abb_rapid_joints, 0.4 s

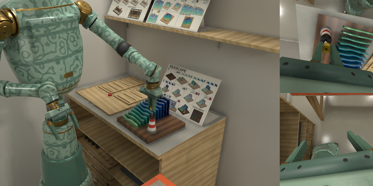R joints -30 7 -25 121 0 -76 50, 249 -142 1034, 49 -1 -87, -1 -100 0, 110. L joints 43 25 -51 67 78 -102 -49, 494 234 1064, 0 0 -100, -94 34 0, 21. Torso joints 639. Base. Camera 1094 -833 1707, -49 77 -41, 84 54 1
T_ROB_R: MoveAbsJ [-30.2,6.7,-25.3,121.4,0.4,-76.3,49.9], vmax, fine, tool0;
T_ROB_R: g_MoveTo 110.0;
T_ROB_L: MoveAbsJ [42.9,24.7,-50.7,66.6,78.0,-102.5,-49.1], vmax, fine, tool0;
T_ROB_L: g_MoveTo 20.7;
Set_torso [638.9];
Set_base [0.0,0.0,0.0];

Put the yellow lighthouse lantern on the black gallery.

T_ROB_R: MoveAbsJ [-30.2,6.7,-25.3,121.3,0.3,-76.3,49.9], vmax, fine, tool0;
T_ROB_L: MoveAbsJ [42.6,24.0,-50.9,64.6,76.6,-100.3,-50.8], vmax, fine, tool0;
T_ROB_L: g_MoveTo 0.0;
Set_base [-0.1,0.2,0.0];
